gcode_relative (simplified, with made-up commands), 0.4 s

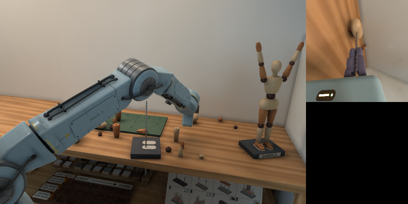R 789 -346 105, 84 0 -54, 54 1 84, 3. Camera -297 -430 541, 91 22 -34, 24 -97 2

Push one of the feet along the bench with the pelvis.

G91 G1 X-23.6 Y-5.5 Z7.9 A-0.1 B3.8 C0.6 S0.0
